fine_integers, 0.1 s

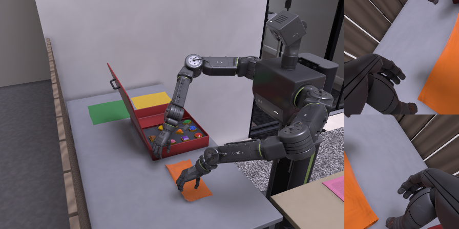R 615 -96 88, 1 0 -100, 89 46 1, 44, tips 12 11 104, 18 68 106, 3 68 105, -11 68 102, -23 70 92. L 594 138 84, 1 0 -100, -89 46 -1, 44, tips 12 -11 104, 17 -68 105, 3 -68 106, -11 -68 102, -23 -70 92. Base. Camera 978 946 951, -31 -80 -51, -93 37 -2
61527,-9650,8830,16357,26762,78,4361,1239,1137,10450,1765,6750,10557,346,6764,10501,-1054,6820,10236,-2339,6973,9200,59388,13831,8383,-16258,26776,-64,4368,1225,-1130,10431,1747,-6766,10544,337,-6750,10560,-1057,-6778,10219,-2307,-6955,9198,0,0,0

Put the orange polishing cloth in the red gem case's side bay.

60436,-9502,9623,13583,28262,130,4378,1250,1114,10450,1763,6768,10558,351,6730,10496,-1053,6838,10237,-2335,6991,9197,57033,14078,9128,-13455,28352,-67,4396,1237,-1123,10431,1745,-6783,10545,339,-6756,10556,-1056,-6821,10221,-2301,-6999,9194,-9,0,0
